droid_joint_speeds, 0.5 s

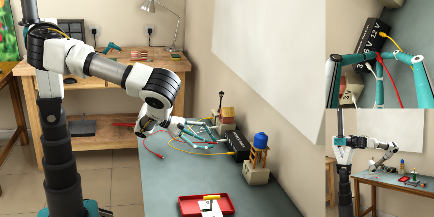R joints 81 37 -137 113 -2 -89 -42, 627 -219 50, 84 -31 -44, -41 15 -90, 9, tips 0 -14 199, 8 4 199, -7 4 199. Torso joints 387. Camera 106 -1204 703, 27 87 -41, 96 -29 1

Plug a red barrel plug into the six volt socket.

[-0.20, 0.12, 0.14, -0.28, -0.43, 0.31, -0.05, 1.00, 0.000, 0.003, 0.001, -0.001, -0.002, -0.001, -0.003, -0.001, 0.000, -0.001]
